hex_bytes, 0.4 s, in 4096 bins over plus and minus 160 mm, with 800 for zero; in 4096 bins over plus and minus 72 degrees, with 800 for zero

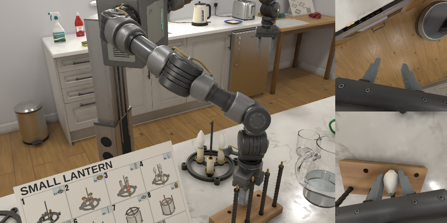R 231 708 758, 0 100 0, 62 0 79, 34. L 498 488 1609, 0 100 0, -99 0 17, 50. Base. Camera 759, -1 46 89, 100 2 0

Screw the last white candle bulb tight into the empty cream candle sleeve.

8017FF7A5800800800FE18008008008008008008C4800800800
